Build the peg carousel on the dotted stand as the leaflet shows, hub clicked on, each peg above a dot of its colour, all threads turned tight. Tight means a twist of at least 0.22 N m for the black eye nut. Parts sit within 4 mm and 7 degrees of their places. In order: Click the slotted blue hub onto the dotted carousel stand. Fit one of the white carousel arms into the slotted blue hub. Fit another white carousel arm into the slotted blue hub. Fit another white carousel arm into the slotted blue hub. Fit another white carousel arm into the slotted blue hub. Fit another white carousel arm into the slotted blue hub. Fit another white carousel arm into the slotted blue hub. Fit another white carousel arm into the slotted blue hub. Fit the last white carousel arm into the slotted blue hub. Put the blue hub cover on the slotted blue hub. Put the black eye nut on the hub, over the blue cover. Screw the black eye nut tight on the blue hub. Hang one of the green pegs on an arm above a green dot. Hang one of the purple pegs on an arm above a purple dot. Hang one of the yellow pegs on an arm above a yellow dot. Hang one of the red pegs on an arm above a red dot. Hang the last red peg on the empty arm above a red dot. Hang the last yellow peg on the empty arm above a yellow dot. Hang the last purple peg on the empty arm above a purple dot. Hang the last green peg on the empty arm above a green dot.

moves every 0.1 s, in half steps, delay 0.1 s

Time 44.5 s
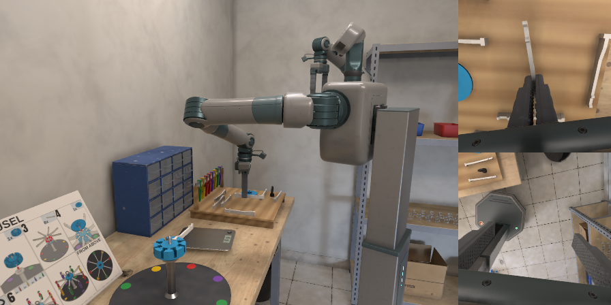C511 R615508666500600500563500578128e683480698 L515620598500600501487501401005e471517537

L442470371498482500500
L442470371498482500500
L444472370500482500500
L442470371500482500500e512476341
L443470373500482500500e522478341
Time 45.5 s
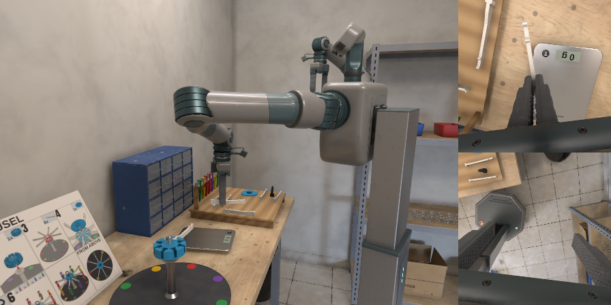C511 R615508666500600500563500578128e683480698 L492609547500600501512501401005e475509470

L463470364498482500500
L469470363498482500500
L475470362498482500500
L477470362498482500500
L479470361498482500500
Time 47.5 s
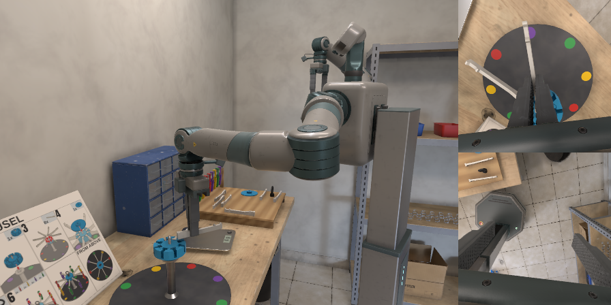C511 R615508666500600500563500578128e683480698 L474599457500600500550500413005e542529407

hold
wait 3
L503498504
hold
hold
hold
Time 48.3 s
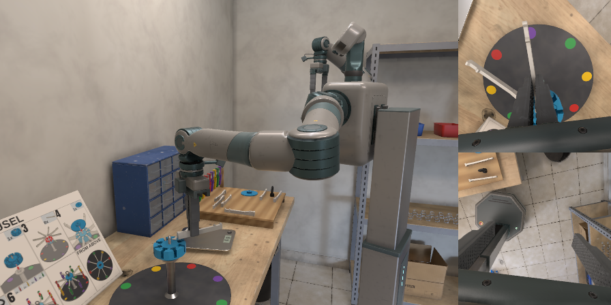C511 R615508666500600500563500578128e683480698 L474599458500600500550500413005e542529407

L504498499
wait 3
L504502497
L506506497
L506510497
L504510499
L502512500
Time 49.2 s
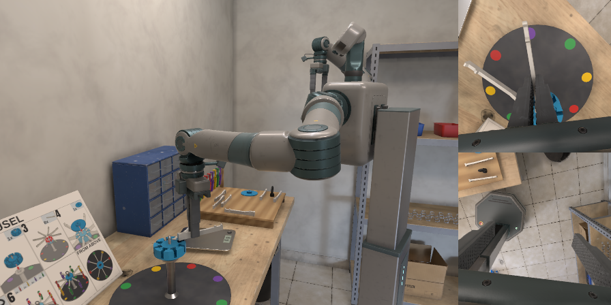C511 R615508666500600500563500578128e683480698 L474600457500600500550500413005e543529407

L502512500
L502498500
hold
hold
hold
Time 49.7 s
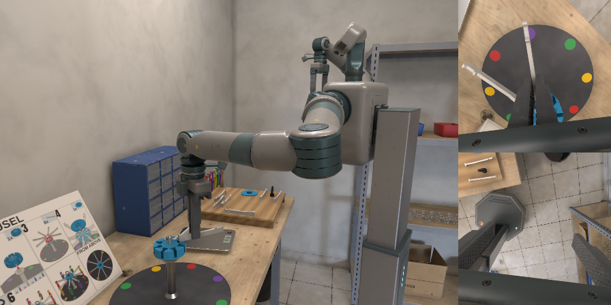C511 R615508666500600500563500578128e683480698 L475601457500600500550500413005e543529407

hold
hold
L504488499
L502482500
L502482500
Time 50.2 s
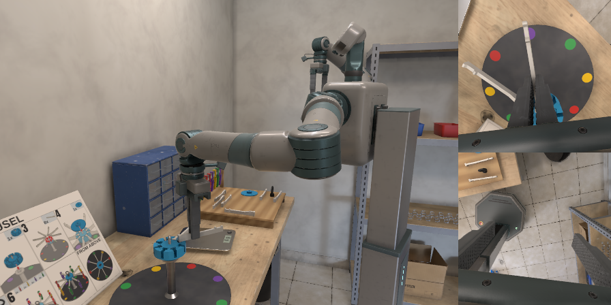C511 R615508666500600500563500578128e683480698 L474600457500600500550500413005e543528407

hold
hold
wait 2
L502500500
L502504502
L500508502
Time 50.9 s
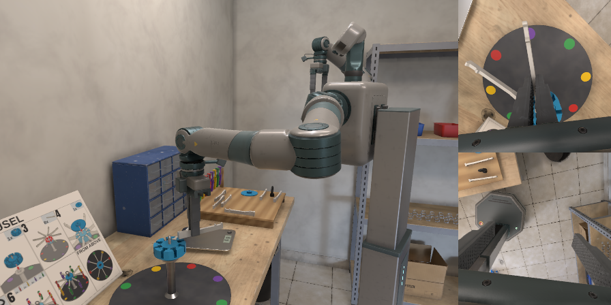C511 R615508666500600500563500578128e683480698 L474598457500600500550500413005e543528407

L500512500
L502512500
L502512500
L504512499
L504512499
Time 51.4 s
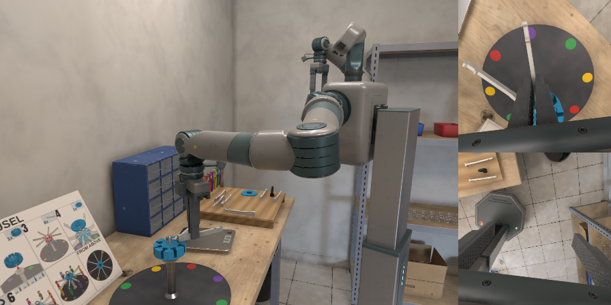C511 R615508666500600500563500578128e683480698 L474601457500600500550500413005e542528407

L502512500e502508500
L502512500
L502514500
L502512500
L502510500
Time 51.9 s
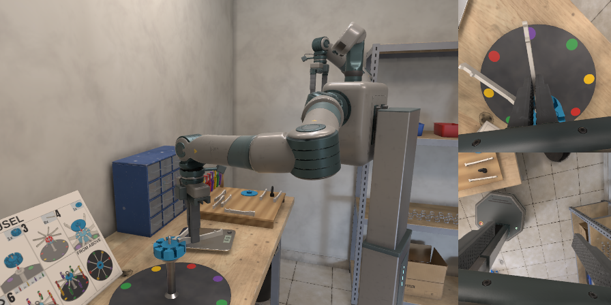C511 R615508666500600500563500578128e683480698 L474604457500600500550500413005e542529407

hold
hold
hold
hold
L504498499500500500525
hold
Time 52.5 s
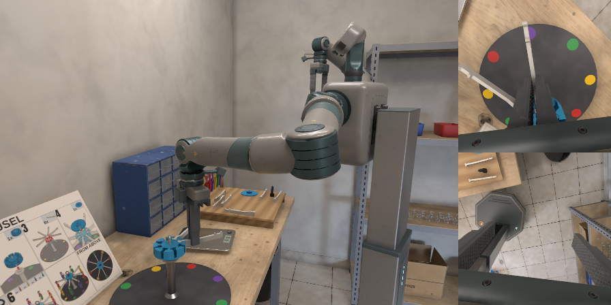C511 R615508666500600500563500578128e683480698 L474605457500600500550500413005e542529407

hold
hold
L502488502
L503470506
L505458517500498502500
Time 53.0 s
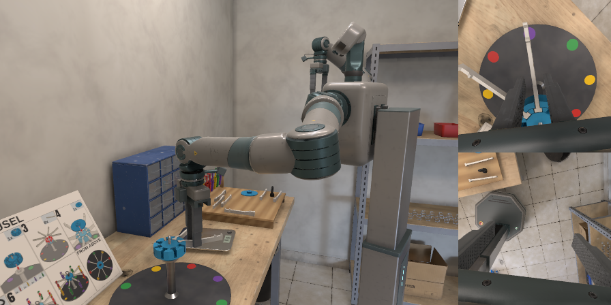C511 R615508666500600500563500578128e683480698 L474605457500600500550500413030e542529407

L509454537500496502500e487500505
L513466565500494500500e467498510
L516480595500490500500e445494519
L521496618500488500500e422484529
L523506630500488500500e409476536
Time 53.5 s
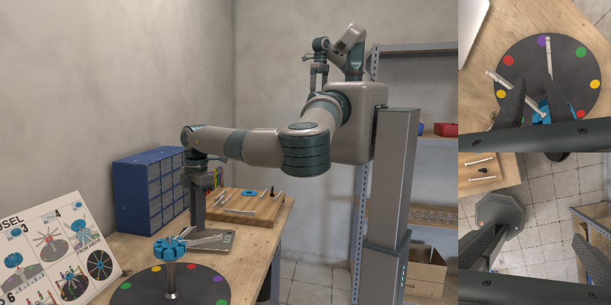C511 R615508666500600500563500578128e683480698 L476598469499600500554500416030e538528409

L526510635502488500500e399470546
L526510635502486500500e391466556
L526510635502486500500e383464570
L526510635502486500500
L526510635502486500500
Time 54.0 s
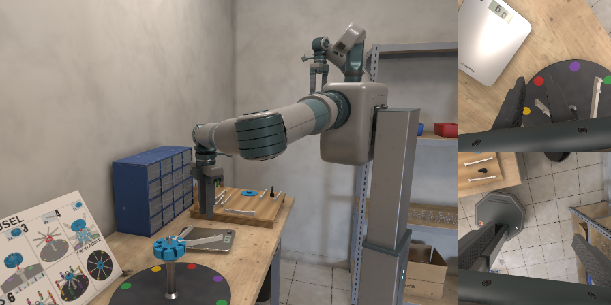C511 R615508666500600500563500578128e683480698 L480600494499600500561500421030e517522419

L527510637502486500500
L529512637502486498500
L531510637502486500500e386460634
L534510634502486500500
L538510633502488500500
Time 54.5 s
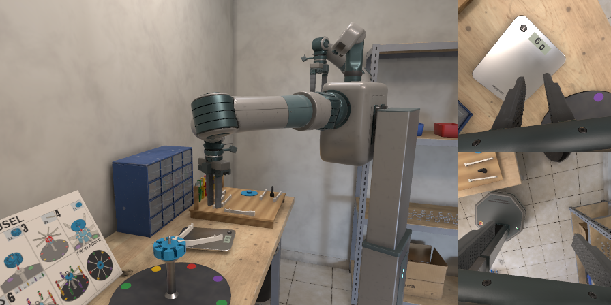C511 R615508666500600500563500578128e683480698 L486603526500600499569500428030e491513441

L546510630502488500500
L553512628502486500500
L563512624502486500500e438492663
L570512621502486500500
L577510615502486500500
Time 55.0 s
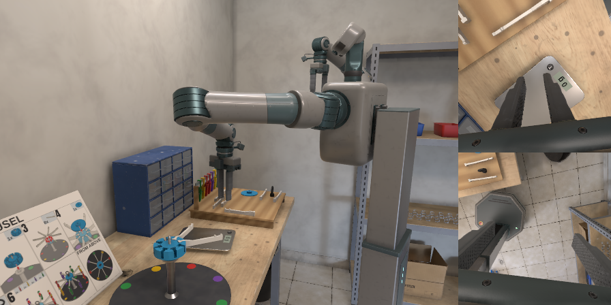C511 R615508666500600500563500578128e683480698 L496606553499600499576500435030e473509474

L585510610502486500500
L592512604502486500500
L595512600502488500500e493520660
Re496500501 L598512597502488498500e503520660
L600510597502486498500
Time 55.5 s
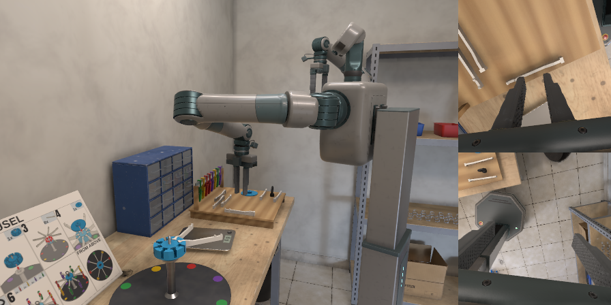C511 R615508666500600500563500578128e683480698 L511608574499600500582500442030e467512508

L600512595502486498500
L600512595502486500500
L600512595502486500500
L600510595502486500500e551524645
L600512595500486500500e558528640
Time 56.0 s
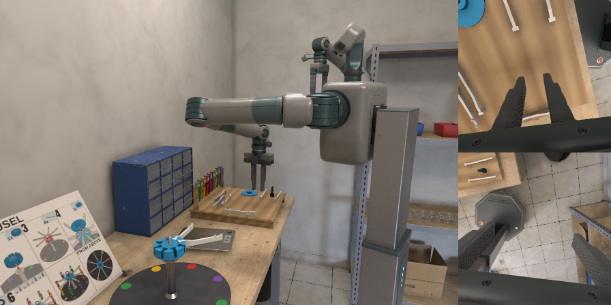C511 R615508666500600500563500578128e683480698 L532611594500600500587500451030e472517541

L600510595502488500500e567526634
L594514588502488500500
L584518577502490500500
L567526560502490500500
L545534540
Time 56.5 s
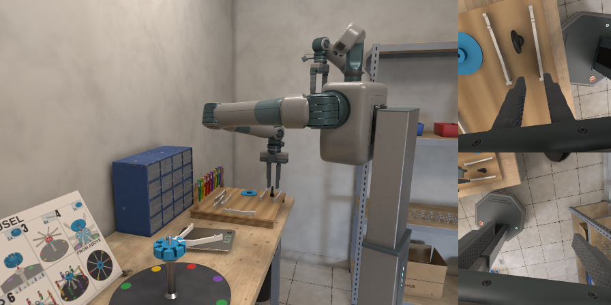C511 R616508667500600500563500578128e683480698 L553614615499600499591500459030e485523568

L525532522
hold
L504508501
hold
hold
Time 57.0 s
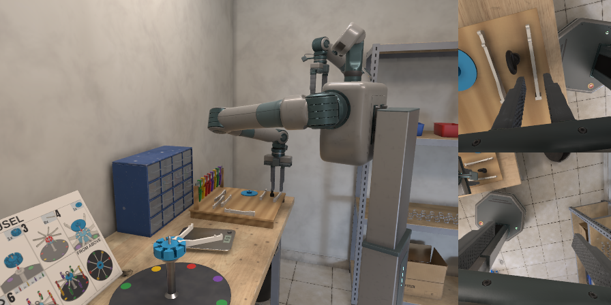C511 R615508666500600500563500578128e683480698 L558619620500600500592500461030e490528574

hold
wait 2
L499498494
hold
L499498494
hold
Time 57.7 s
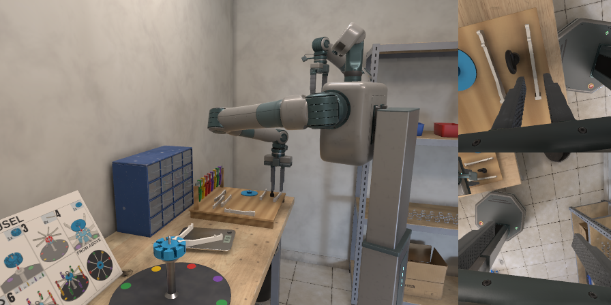C511 R615508666500600500563500578128e683480698 L558619619500600500592500461030e490528574

hold
hold
L500516498
L500532498
L501546496
L501548496
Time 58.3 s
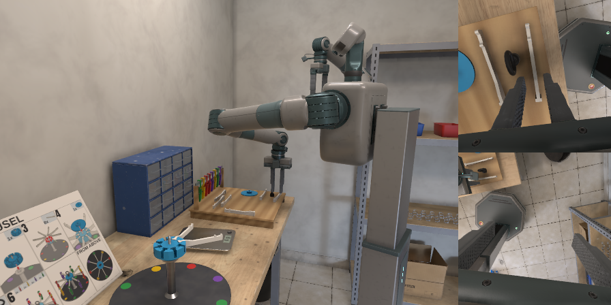C511 R616508666500600500563500578128e683480698 L557623619500600500592500461030e490530574

L501542496
L500530498
hold
hold
hold
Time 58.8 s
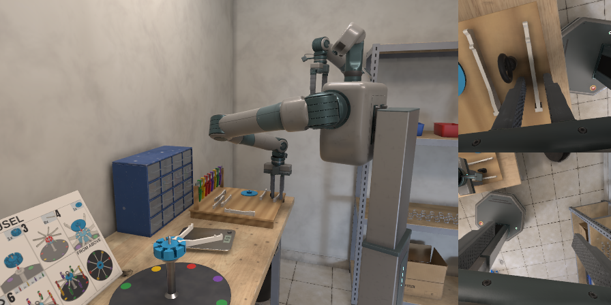C511 R615508666500600500563500578128e683480698 L558630619500600500592500461030e491535573

hold
L501500496500500500470
hold
hold
hold
L500488498e498488502
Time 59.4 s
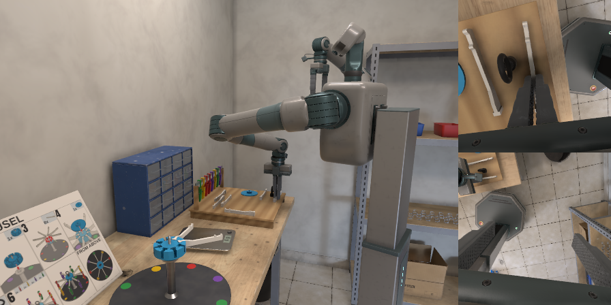C511 R615508666500600500563500578128e683480698 L558630619500600500592500461005e491536573

L500468498e496476503
L495442495e490454500
L489418486500498500500
L474412470500494500500
L453418448500490500500
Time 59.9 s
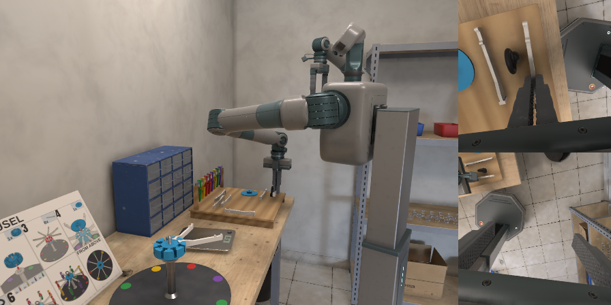C511 R616508666500600500563500578128e683480698 L556620618500600500592501462005e490530573

L429438428500486500500
L414456413500484498500
L404472403498482498500
L399478399498480500500e439470365
L399482399498480500500
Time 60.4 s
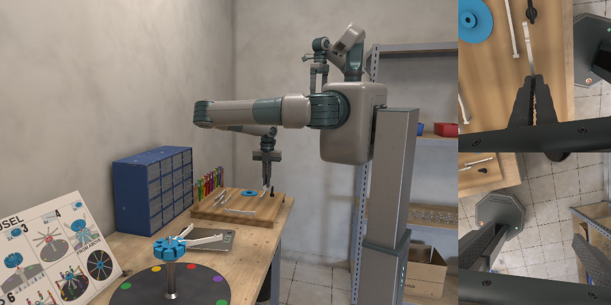C511 R615508666500600500563500578128e683480698 L540609603500600501596500472005e478520554

L401484399498480500500
L401484399500480500500
L399484398500480500500
L398484396498480502500e482476336
L400484395498480502500e496478342
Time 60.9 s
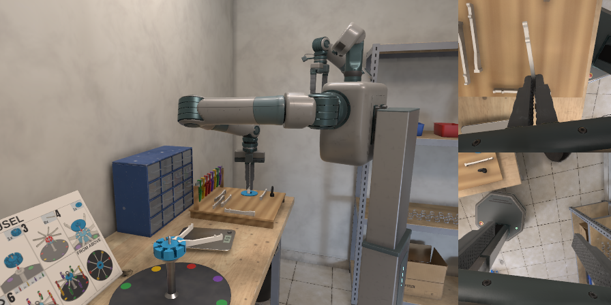C511 R616508666500600499563500578128e683480698 L522607585501600501599500485005e468516522

L404484394498480502500e506480344
L410484391498480500500e515484338
L415484386500482500500e528486340
L420484381500482500500
L427486376500480500500
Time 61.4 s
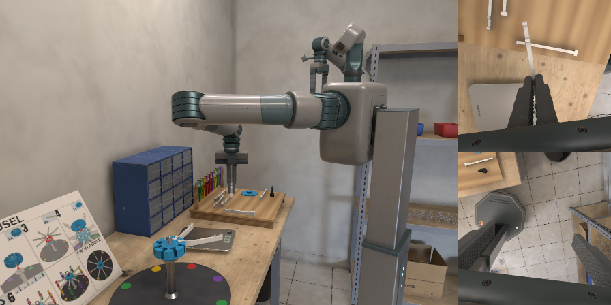C511 R615508666500600500563500578128e683480698 L501603563500600500600500499005e469511487

L432486373498480502500
L436484372498480502500
L436484372498480500500
L437484374498480500500
L436484372498480500500
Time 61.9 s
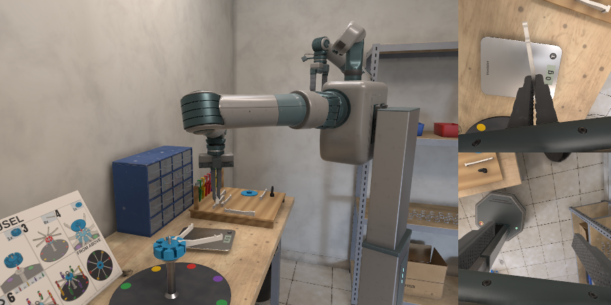C511 R615508666500600500563500578128e683480698 L485600534500600501599500514005e482512454

L439484373498480500500
L438484371498480502500
L438484371498480502500
L438484371500480502500e582522427
L438484371500480500500e576526438
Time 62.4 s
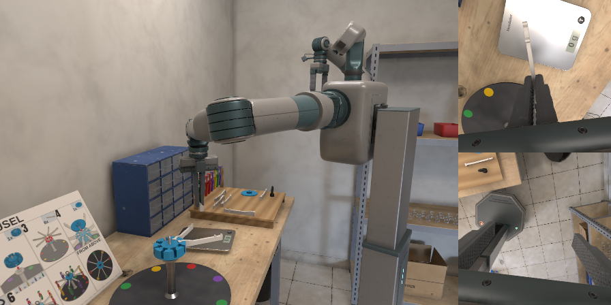C511 R615508666500600500563500578128e683480698 L472597508500600500596500529005e501515431

L437482374500480500500e567524448
L439482373498480500500e555520461
L439484375498482500500e547514468
L442488381498482502500e542516474
L448488392498484502500
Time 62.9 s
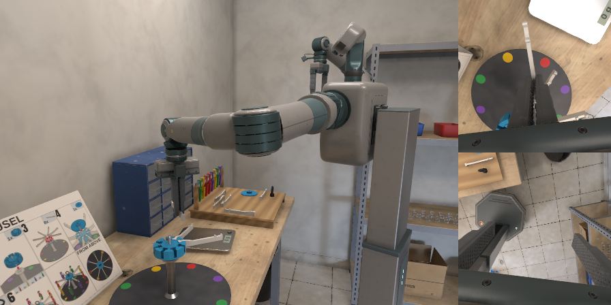C511 R615508666500600500563500578128e683480698 L458594481501600501591499542005e515520420

L458498408498486502500
L465510427498488500500
L476522450
L486526472
L495522487498498502500
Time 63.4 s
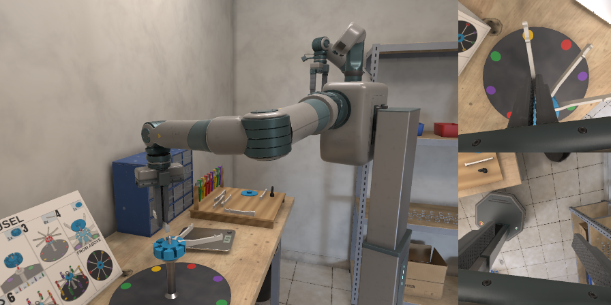C511 R615508666500600500563500578128e683480698 L450596465501600501587499550005e520521417

hold
L502504498
hold
hold
hold
hold
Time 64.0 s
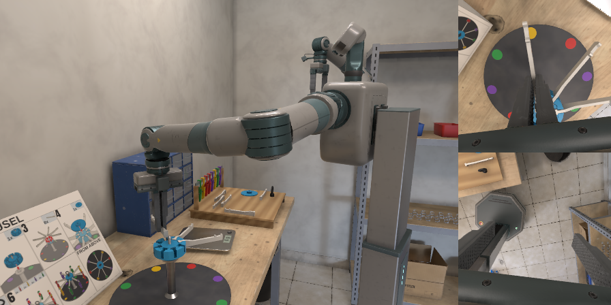C511 R615508666500600500563500578128e683480698 L449598464500600500587500550005e520521417

hold
L504496501
L505496503
hold
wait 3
L504502501
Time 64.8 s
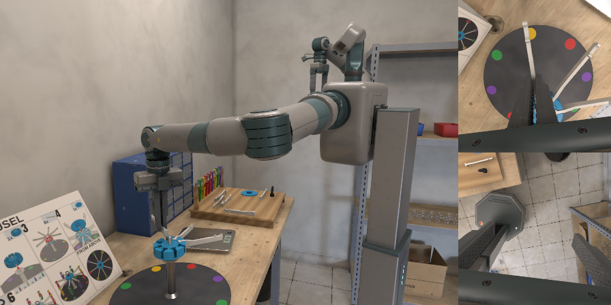C511 R615508666500600500563500578128e683480698 L449598464500600500587500550005e520521417

L504506499
L504508499
L504510499
L504510499
L502512500
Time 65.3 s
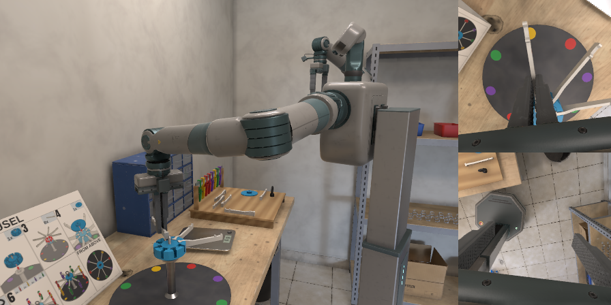C511 R615508666500600500563500578128e683480698 L450600464500600500587500550005e520521417

L502512500
L504512499
L504512501
L504512501
L502512502
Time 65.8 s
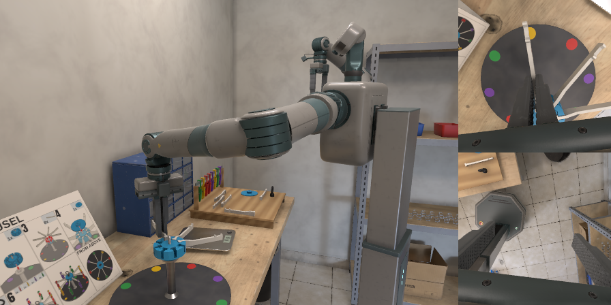C511 R615508666500600500563500578128e683480698 L450603464500600500587500550005e519521417

L502512500
hold
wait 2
L504498499
hold
hold
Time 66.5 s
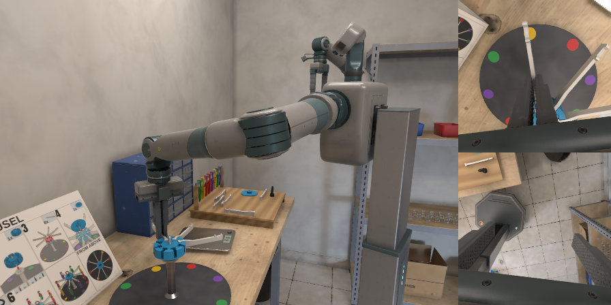C511 R615508666500600500563500578128e683480698 L450605464500600500587500550005e519521417

hold
L502498502500500500525
hold
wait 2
L504494499
L505478503
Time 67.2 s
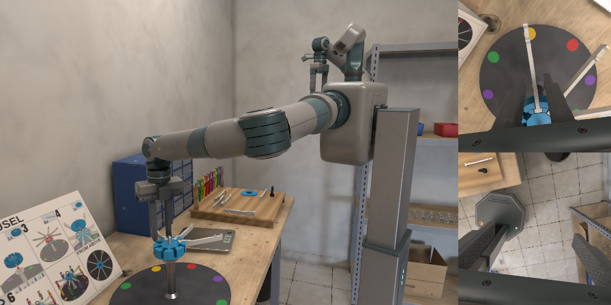C511 R615508666500600500563500578128e683480698 L450605464500600500587500550030e519521417

L508460509
L518454529500504500500e500502500
L530458551500508500500e496506503
L544472581500512500500
L555486605500516500500
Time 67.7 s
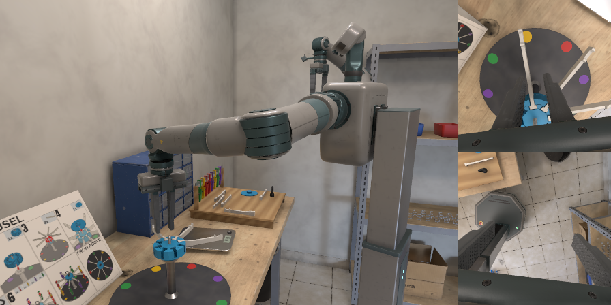C511 R615508666500600500563500578128e683480698 L452599468500600500587500549030e519521417

L564498620500518500500
L568504627500518498500
L570508629500518498500
L570512629502518498500
L570512627502518500500
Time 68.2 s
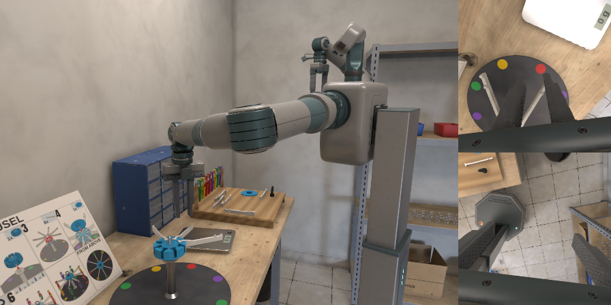C511 R615508666500600500563500578128e683480698 L464598492500600499593501538030e511518423

L570514627502520500500
L570512627502520500500
Re500500500 L570514627502518498500e409480599
L570512629502518498500e407480610
L568512627502518500500e410478623
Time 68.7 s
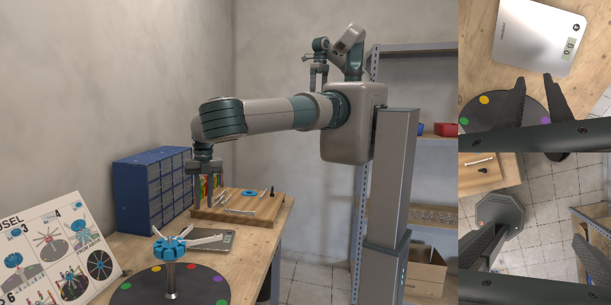C511 R615508666500600500563500578128e683480698 L478601519500600499597501525030e494515438

L568512627502518500500e414482633
L569514625502518500500
L570512627502520500500
L571512625502520500500
L575512624502520500500e447500667
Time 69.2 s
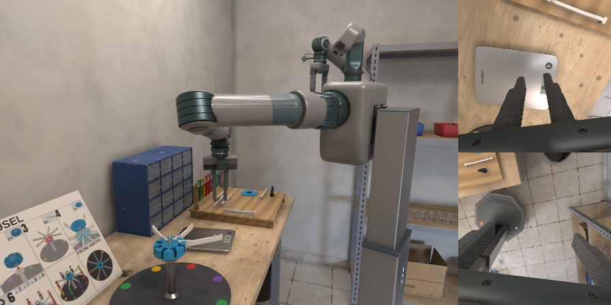C511 R615508666500600500563500578128e683480698 L491605545499600499599501512030e476512466

Re496502501 L577514624502518498500
L577514624502518500500
L579514621502518500500e482514671
L576512620502518500500e494512670
L578512619502518500500e506512668
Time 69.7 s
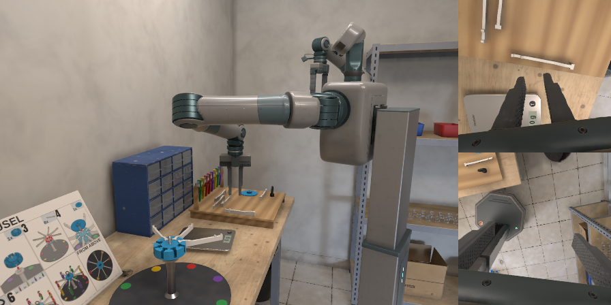C511 R615508666500600500563500578128e683480698 L506608572500600500600500498030e468514501

L578514619500518500500
L578514619502520500500
L576514620502520500500
L576512620502518500500
L578512619502518500500e550514641
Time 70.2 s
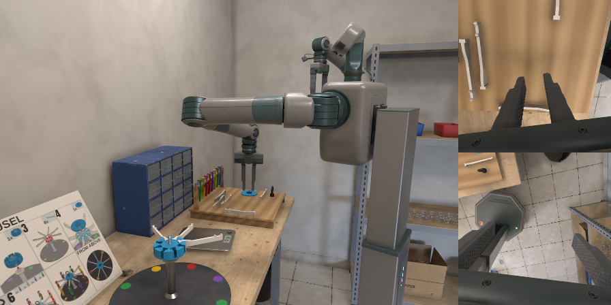C511 R615508666500600500563500578128e683480698 L522611597499600499599500485030e471517536

L576514618502518500500
L570516609502518500500
L562522596502516500500
L546530568
L529534543502506500500
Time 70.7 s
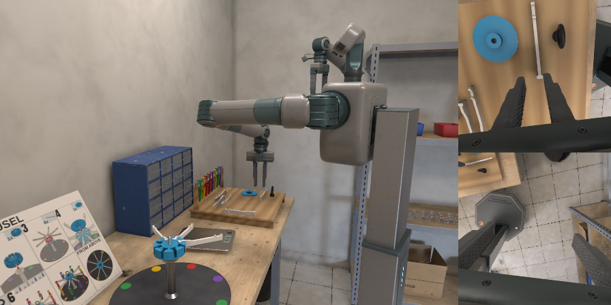C511 R616508667500600500563500578128e683480698 L537614621500600499596500472030e482521563

L514526520
L505514505
hold
hold
hold
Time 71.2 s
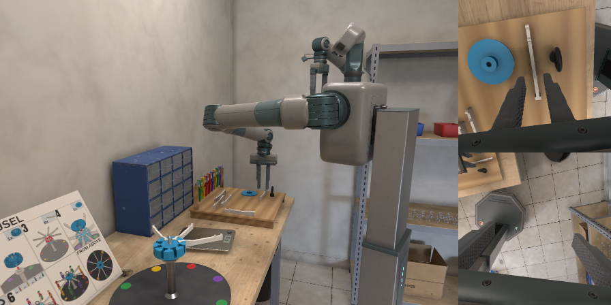C511 R615508666500600500563500578128e683480698 L541619627500600500595500470030e486525569

hold
hold
L499498496
L497498494
hold
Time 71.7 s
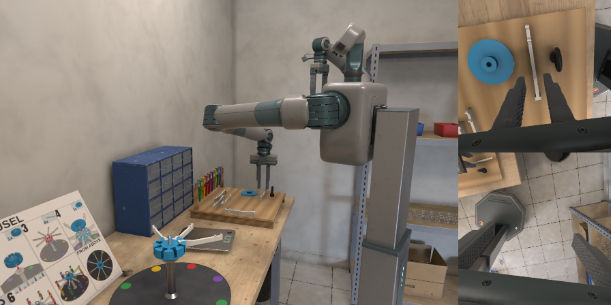C511 R616508666500600500563500578128e683480698 L541619627500600500595500470030e486525568

hold
L501500496
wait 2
L501514496
L501532496
L501546496
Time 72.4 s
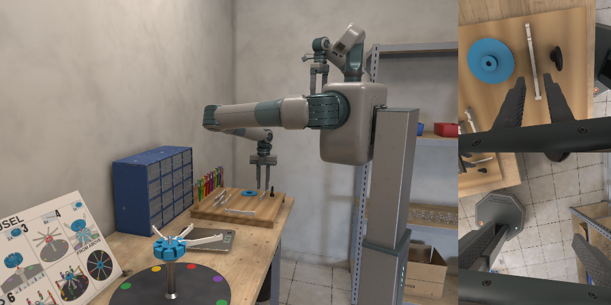C511 R615508666500600500563500578128e683480698 L541620627500600500595500470030e486525568

L502548498
L502540498
L502528498e507516505
L499516496
hold
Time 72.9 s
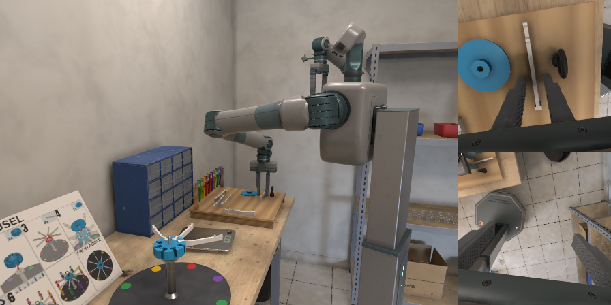C511 R615508666500600500563500578128e683480698 L541629627500600500595500470030e487531569

L501502496
hold
hold
L500498498500500500470
hold
hold
